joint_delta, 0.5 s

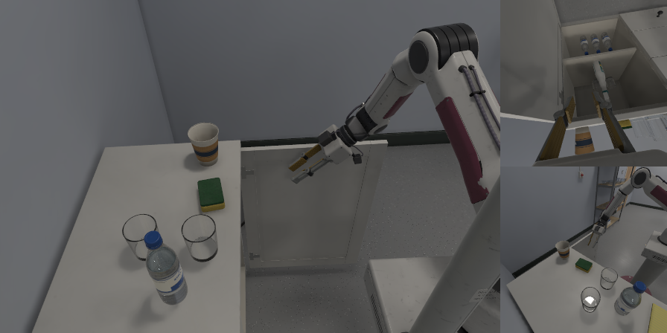R joints -12 55 98 -105 -50 34, 526 313 781, -4 75 -66, -100 -7 -1, 42. Camera -299 426 1611, 72 3 -69, -2 -100 -6

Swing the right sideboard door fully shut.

R535458307132441827500
